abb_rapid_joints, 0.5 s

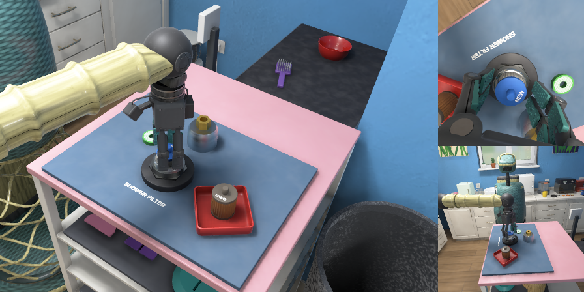R joints 111 33 86 110 109 91 -147, 638 -11 938, 0 1 -100, -69 72 1, 68. Torso joints 442. Camera 1024 -532 1531, -34 67 -66, 85 52 8
MoveAbsJ [110.5,32.7,86.4,110.4,109.0,90.9,-146.6], vmax, fine, tool0;
g_MoveTo 68.3;
Set_torso [442.3];

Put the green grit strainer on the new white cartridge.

MoveAbsJ [112.6,32.2,87.7,109.4,111.5,92.6,-146.5], vmax, fine, tool0;
